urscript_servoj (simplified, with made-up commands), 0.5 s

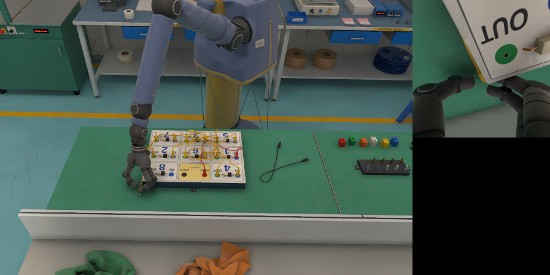R joints -8 128 -70 94 4 11 83, 324 -1092 18, 27 -33 -90, 93 35 15, 22, tips 0 -23 159, 15 22 160, -15 21 160. Torso joints 554. Base. Camera 1166 -1551 1194, -50 53 -68, 71 70 2
servoj([-0.1359, 2.2292, -1.2302, 1.6433, 0.0747, 0.1859, 1.4506])
rq_move(218)
set_thumb([0.000, -0.023, 0.159])
set_index([0.015, 0.022, 0.160])
set_middle([-0.015, 0.021, 0.160])
set_torso([0.554])
set_base([0.000, 0.000, 0.0000])

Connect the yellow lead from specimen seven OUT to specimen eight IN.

servoj([-0.1378, 2.2131, -1.2262, 1.6408, 0.0709, 0.1729, 1.4451])
set_thumb([0.000, -0.023, 0.158])
set_base([0.000, 0.000, -0.0003])
